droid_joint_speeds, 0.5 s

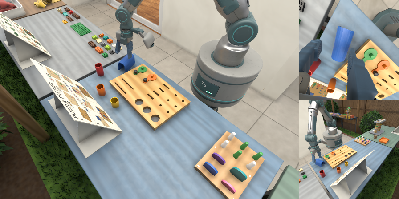R joints 50 40 101 2 39 -74, 390 -426 98, 1 2 -100, -38 93 2, 71. Torso joints 162. Base. Camera 853 294 729, -41 -47 -78, -76 65 1

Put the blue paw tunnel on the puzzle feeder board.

[0.00, 0.14, 0.04, 0.00, -0.19, -0.01, 0.22, 0.000, 0.000, 0.000, 0.000]
